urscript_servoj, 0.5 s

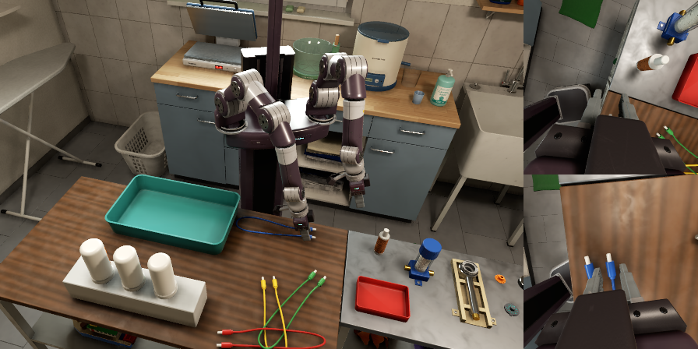R joints -24 43 53 63 54 16 -98, 444 38 25, 9 29 -95, 95 -32 0, 33. L joints -4 24 33 100 -44 25 117, 439 231 166, 10 29 -95, 95 -31 0, 34. Torso joints 826. Base. Camera 1312 -365 1148, -73 18 -66, 21 98 3
servoj([-0.4213, 0.7443, 0.9167, 1.0978, 0.9392, 0.2828, -1.7162]) # right
rq_move(165) # right
servoj([-0.0686, 0.4159, 0.5674, 1.7472, -0.7741, 0.4448, 2.0399]) # left
rq_move(163) # left
set_torso([0.826])
set_base([0.000, 0.000, 0.0000])

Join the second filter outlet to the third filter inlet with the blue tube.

servoj([-0.4316, 0.7987, 0.9133, 1.0469, 0.9536, 0.2753, -1.7139]) # right
rq_move(255) # right
servoj([-0.0675, 0.4206, 0.5640, 1.7442, -0.7691, 0.4468, 2.0336]) # left
set_base([0.000, 0.000, 0.0003])
